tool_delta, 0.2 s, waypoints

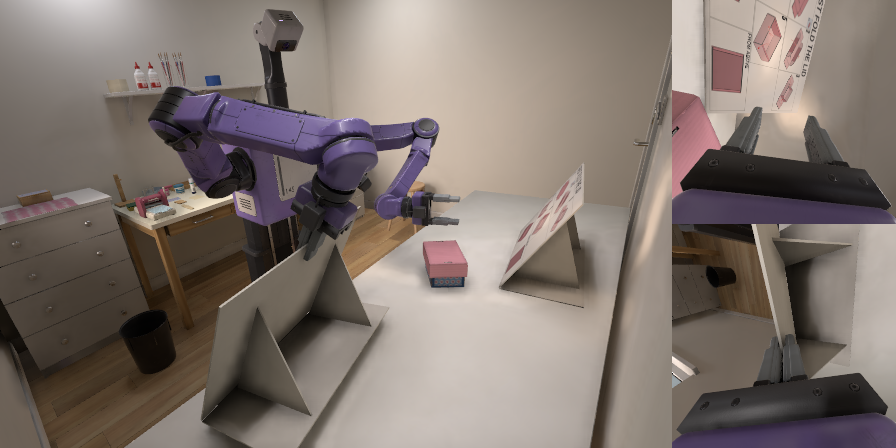R -77 265 547, -42 87 25, 76 49 -43, 7. L 319 364 929, 90 0 -44, 1 -100 1, 60. Camera 552, -3 37 93, 100 9 0

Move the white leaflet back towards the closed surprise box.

R549515509500508515493 L500500500
